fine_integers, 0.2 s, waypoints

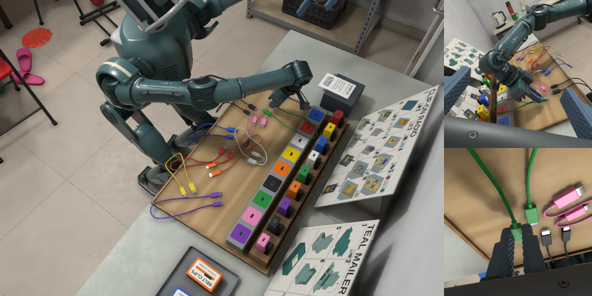R 478 68 53, -34 5 -94, -15 -99 0, 12. L 477 287 304, -8 -98 -19, -77 18 -61, 110. Base. Camera 774 -768 1081, -29 47 -84, 85 52 0
47753,6759,5348,-30569,2269,5451,1156,47705,28700,30448,8170,-18823,14934,11000,0,0,0

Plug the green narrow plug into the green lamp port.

48247,2628,8101,-31046,2020,2882,20,47729,28705,30456,8151,-18952,14817,11000,-21,28,0
